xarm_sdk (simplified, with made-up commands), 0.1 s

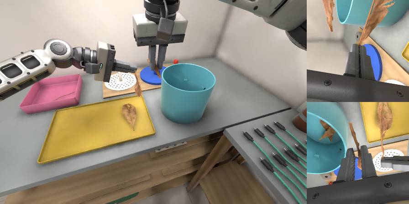R 450 -83 1080, 18 3 -98, -10 100 1, 12. L 532 -16 1029, 16 -91 -38, -2 38 -92, 1. Base. Head -10 43. Camera 121 -15 1250, 72 -13 -69, -18 -98 0
right.set_servo_cartesian([450.2, -82.5, 1079.7, 179.4, 10.7, -174.4])
right.set_gripper_position(91)
left.set_servo_cartesian([532.0, -16.5, 1029.4, -112.5, 2.4, -171.3])
left.set_gripper_position(6)
base.move(0.0, 0.0, 0.0)
head.move(-10.4, 43.4)

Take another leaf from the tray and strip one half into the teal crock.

right.set_servo_cartesian([453.1, -142.9, 1074.5, 179.6, 10.3, -174.1])
right.set_gripper_position(71)
left.set_servo_cartesian([521.7, -16.1, 1036.6, -111.4, 12.6, -174.4])
left.set_gripper_position(0)
base.move(-0.2, 0.0, 0.0)
